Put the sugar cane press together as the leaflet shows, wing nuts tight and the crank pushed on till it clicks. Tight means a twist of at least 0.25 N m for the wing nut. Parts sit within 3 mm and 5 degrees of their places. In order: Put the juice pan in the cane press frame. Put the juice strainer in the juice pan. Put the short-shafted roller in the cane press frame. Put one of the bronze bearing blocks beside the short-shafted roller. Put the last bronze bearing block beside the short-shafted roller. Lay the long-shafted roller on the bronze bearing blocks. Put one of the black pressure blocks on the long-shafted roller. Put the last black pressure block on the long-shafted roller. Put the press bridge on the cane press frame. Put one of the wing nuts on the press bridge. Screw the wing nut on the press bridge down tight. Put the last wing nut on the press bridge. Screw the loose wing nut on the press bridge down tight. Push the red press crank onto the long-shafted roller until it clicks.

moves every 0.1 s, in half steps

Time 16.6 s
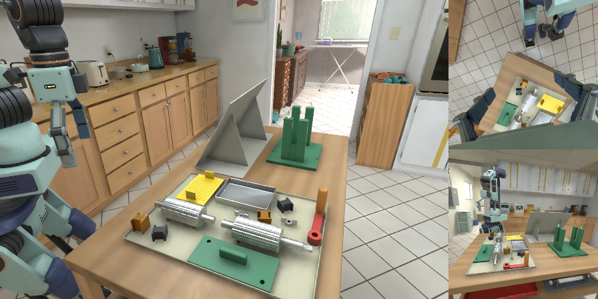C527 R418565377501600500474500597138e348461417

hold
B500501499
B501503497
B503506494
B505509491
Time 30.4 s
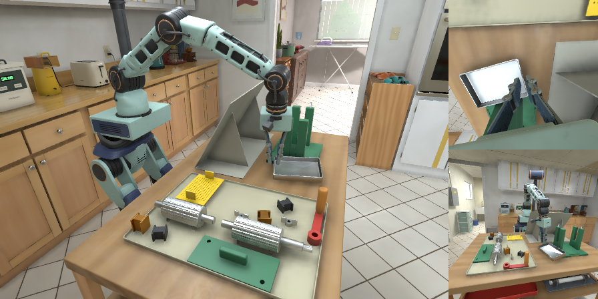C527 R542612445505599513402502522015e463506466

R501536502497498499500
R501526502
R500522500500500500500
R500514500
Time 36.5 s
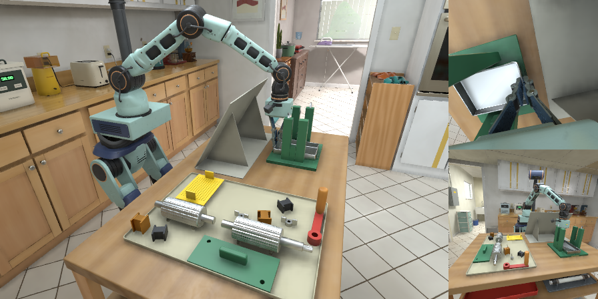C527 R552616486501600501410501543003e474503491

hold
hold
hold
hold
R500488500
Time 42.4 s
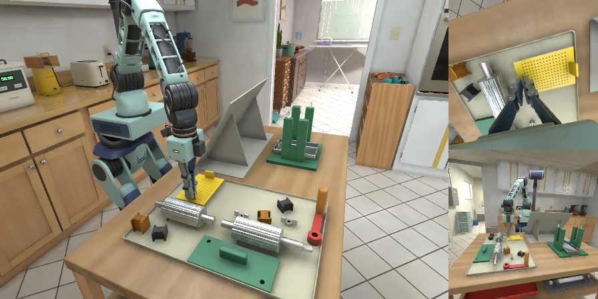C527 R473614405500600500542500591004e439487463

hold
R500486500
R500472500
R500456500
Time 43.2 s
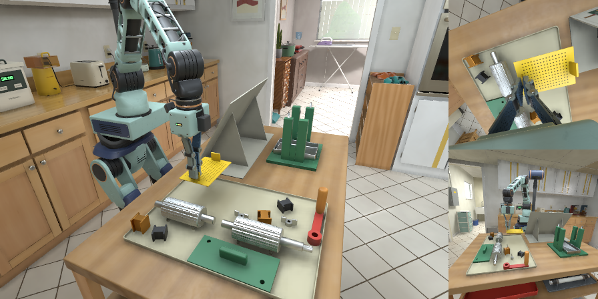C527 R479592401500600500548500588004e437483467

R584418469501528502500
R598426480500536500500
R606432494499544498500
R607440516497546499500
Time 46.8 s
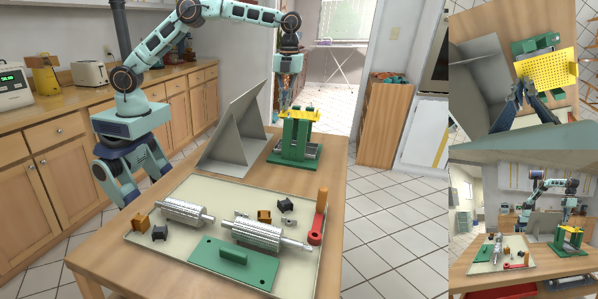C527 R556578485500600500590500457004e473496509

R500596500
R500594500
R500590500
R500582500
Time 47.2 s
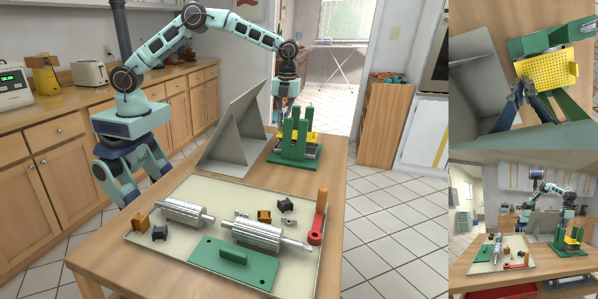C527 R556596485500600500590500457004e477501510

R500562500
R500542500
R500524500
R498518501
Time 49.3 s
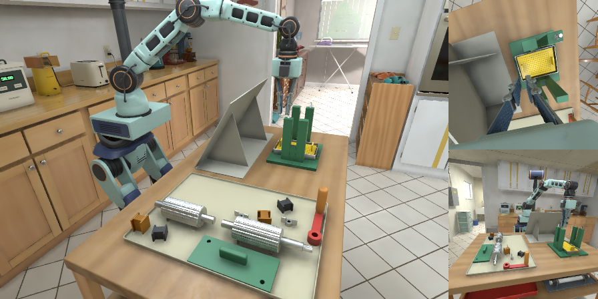C527 R556576484501600500591499458015e472495509

R494422433501492502540
R486462395502484504540
R476490377502474506540
R469502374504464505538
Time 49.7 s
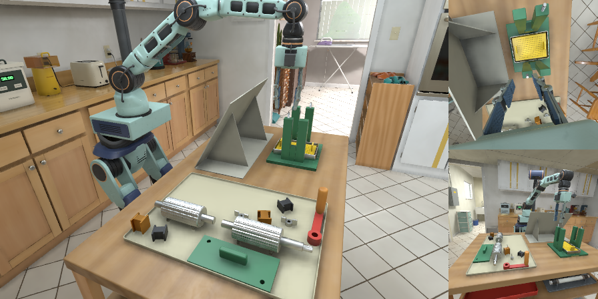C527 R552568462499600501596502472055e472497498

R459508378504456505500
R452512381504454505500
R445518386505452507500
R437520388504452505500
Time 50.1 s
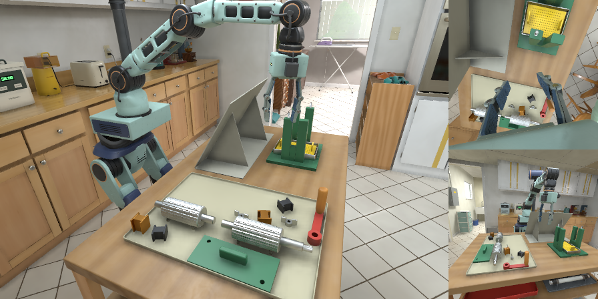C527 R541571436494600504600506508072e471503482

R431522392506452504500
R426522401506452504500
R421526405506452504500
R417526411506452504500
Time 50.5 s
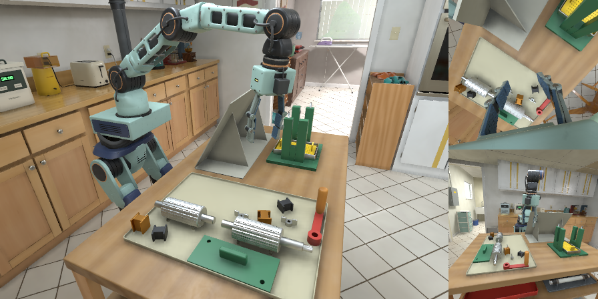C527 R524576414490599505590507543072e466506470

R410528414509452505500
R405530419509452505500
R402532428508454503500
R397534435510454502500
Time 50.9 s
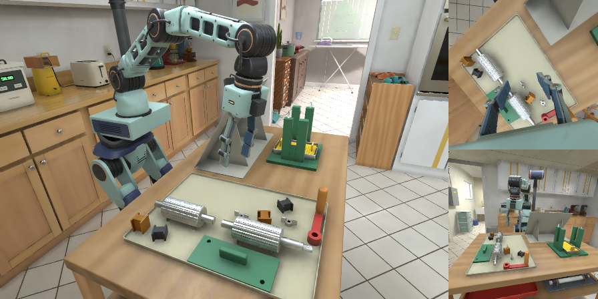C527 R503583398485599507569505572072e458506460

R393536441510456502500
R391540448510458502500
R396544459507468501500
R407548470504478500500e470488486
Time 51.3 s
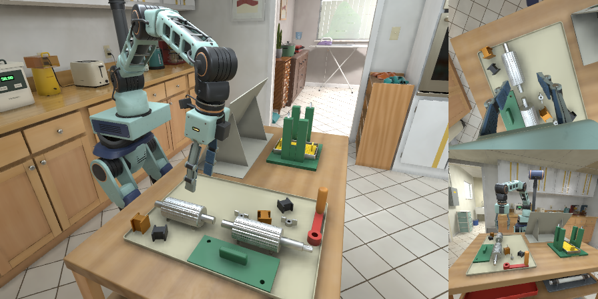C527 R480592387482598509547500588072e448503453

R431544479501488502500e482492493
R456538488501494502500e489498494
R479526496
R491514499
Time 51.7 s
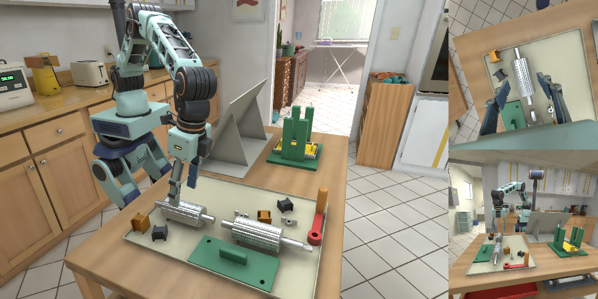C527 R471599385481598509542499591072e445503452

R498504501
hold
hold
R500514500
R496530502
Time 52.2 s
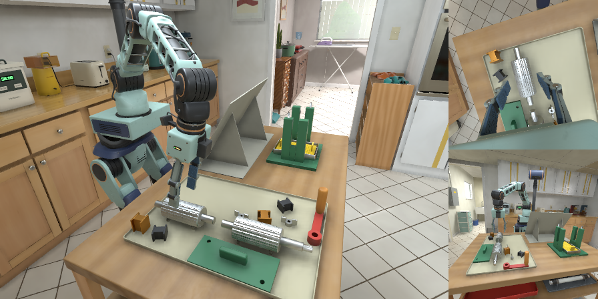C527 R471601385481598509543500590072e445503451

R494548502
R494556500
R496552500
R498538501
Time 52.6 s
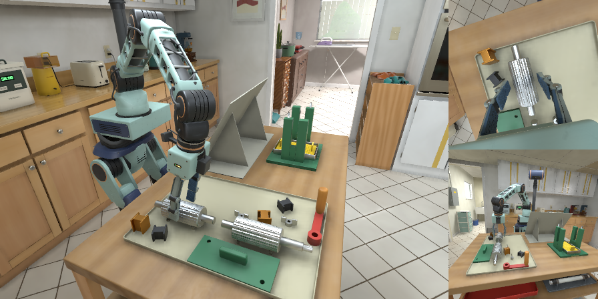C527 R470612385481598509543500590072e446507449

R499528503
R498522501
R500512500
R500504500
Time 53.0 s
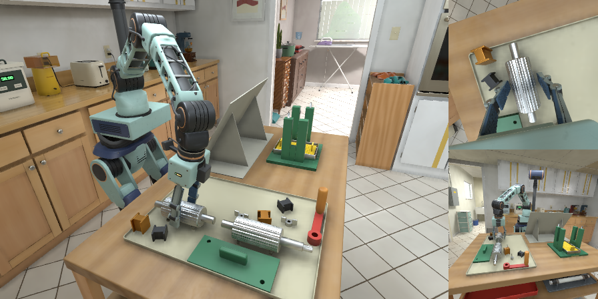C527 R470617385481598509543500590072e447509449

R500500500
R500500500500502500474
hold
hold
hold
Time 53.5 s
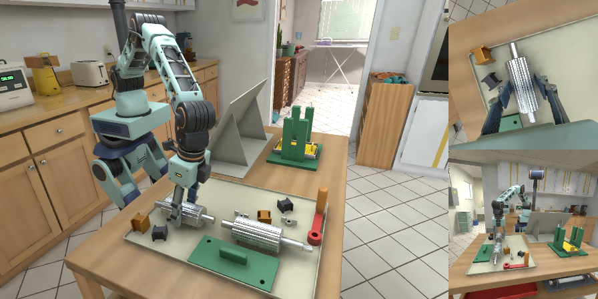C527 R470617385481598509544500590055e447509449

hold
hold
hold
hold
R500488500
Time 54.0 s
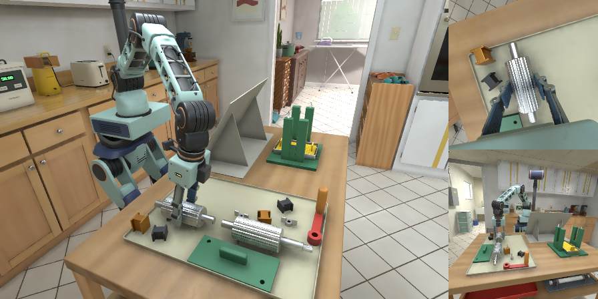C527 R470617385481598509544500590055e447509449

R500474500
R502454499
R509436501
R534420503497504499500
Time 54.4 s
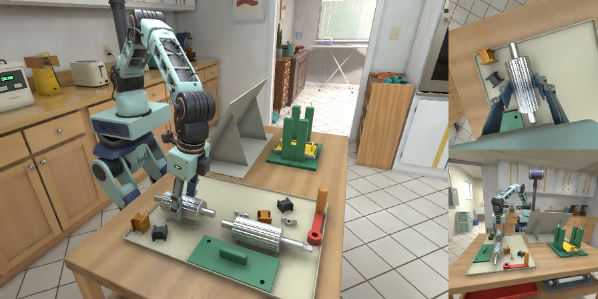C527 R470611385481598510544500590055e446506450

R560418509497508497500
R579424517496514495500
R588434524495520493500
R590438529494526492500
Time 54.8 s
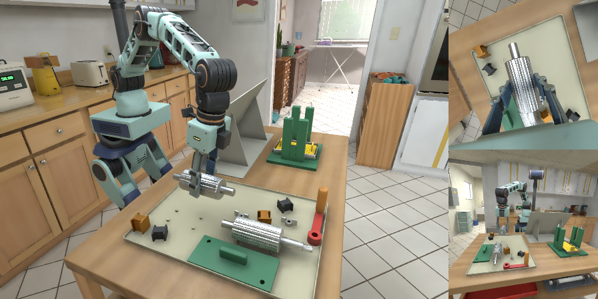C527 R486595389485598509553500585055e450504454

R593440535495532487500
R590444538495536487500
R590446542495536487500
R589450547496536486500
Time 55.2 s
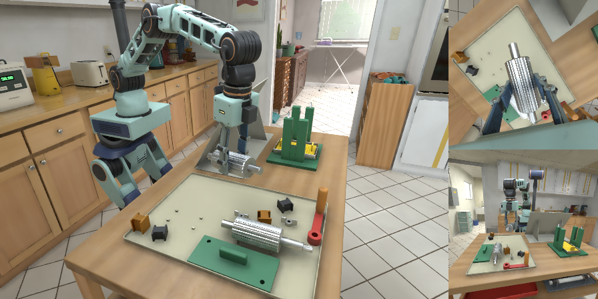C527 R506584397496600508573498568055e455502460

R587452552498538486500
R585454557500538485500
R582454561501536487500
R579456564501536487500
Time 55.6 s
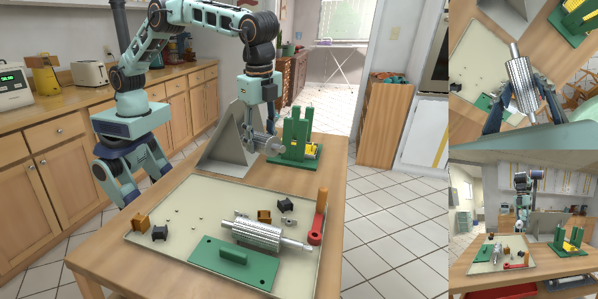C527 R525576409508599507589490545055e458499467

R579460569501538487500
R573462575503538486500
R570464579505536485500
R567466580506536484500
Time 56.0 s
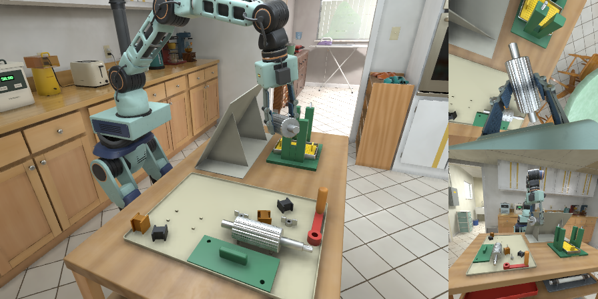C527 R542570425520598505596480517055e460493477

R564468586506536484500
R557472589507534486500
R555474594509536485500
R550480592511534485500
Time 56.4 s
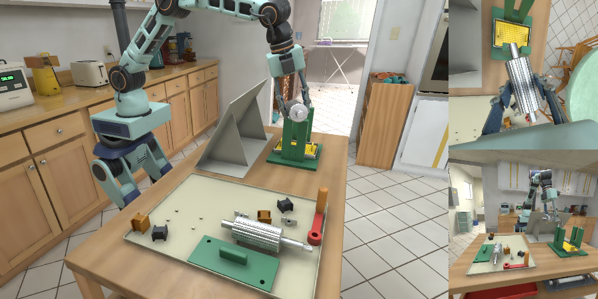C527 R555566442530595504595470493055e460487489

R546484598511532485500
R540490600510528487500
R535496603509522490500
R527506595508516492500
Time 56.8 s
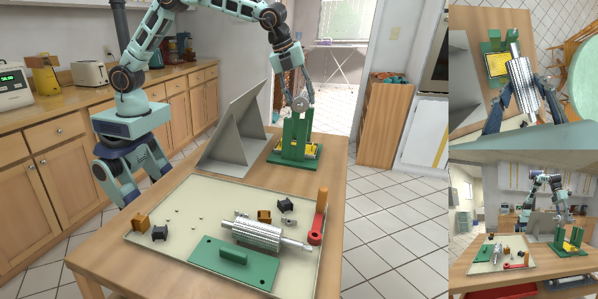C527 R566565466541591502586462466055e459483500

R519514581505510496500
R509520557503504497500
R502522532
R498512510
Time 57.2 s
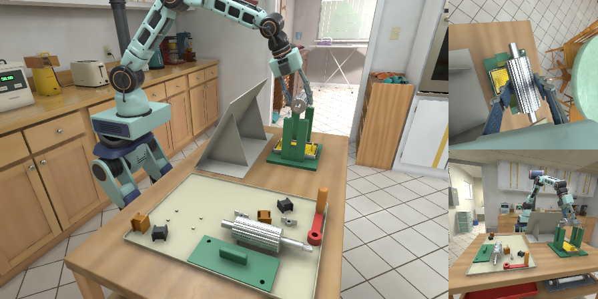C527 R569571479543590502583461461055e460482506

R496502502500500500500
hold
hold
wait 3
R496488500
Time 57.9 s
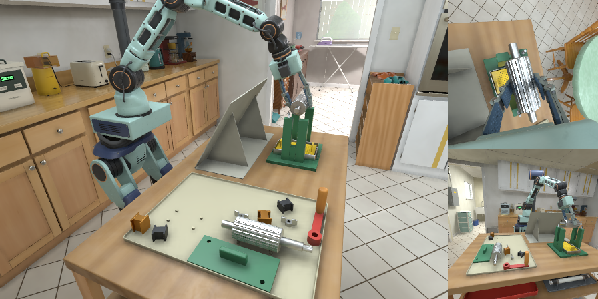C527 R569573479543590502584461461055e460483506

hold
hold
hold
R497496499504502498500
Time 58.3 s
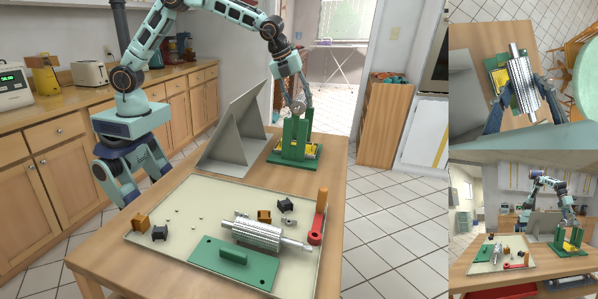C527 R569572479543590503583461461055e460483506

R497502499506502498500
R497508499506500498500
R498512501506500498500
R497514499
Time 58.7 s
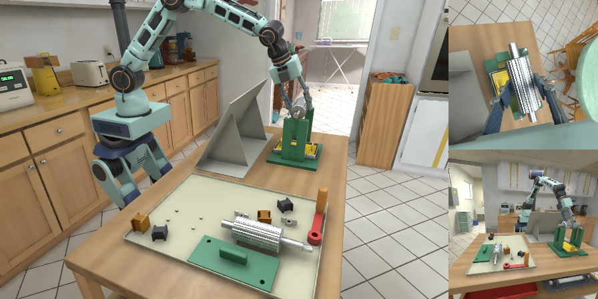C527 R569576479544590506583462459055e461484504

R496514500
R496520502
R498532501
R496548500
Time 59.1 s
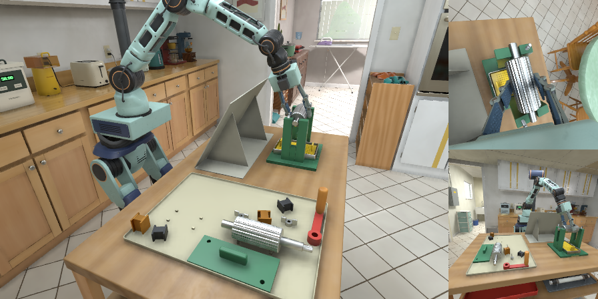C527 R570584479544590506583462459055e463485503

R496558500
R496562500
R496560500
R496546502
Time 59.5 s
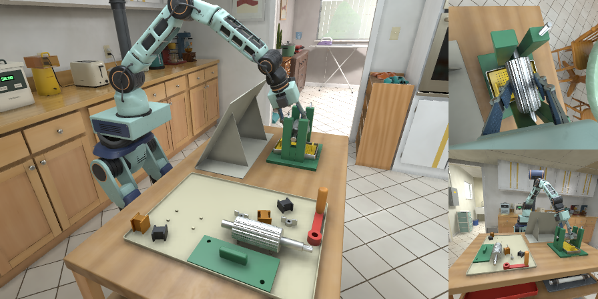C527 R570599479544589506583462459055e467490500

R496528502
R496516500
R498514501500500500510
R498508501
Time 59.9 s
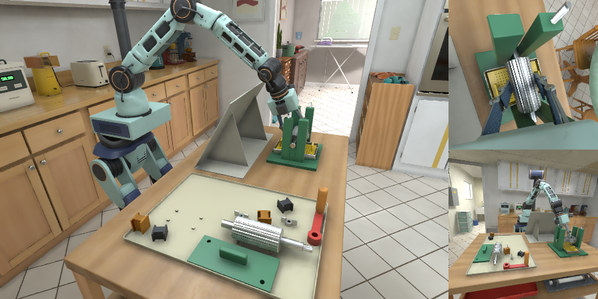C527 R570604479545589506582461459058e469493499

hold
hold
hold
hold
hold
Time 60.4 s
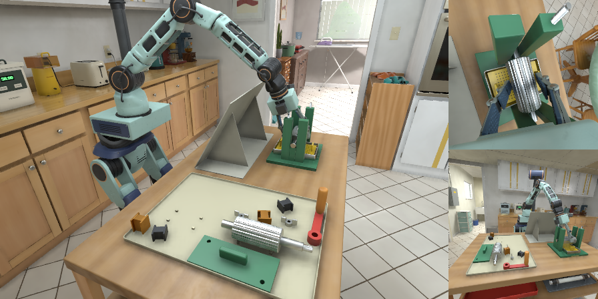C527 R569604479544589506583462459065e469493499

R498500501
R498498501
R494488502
R488472503
R479448507
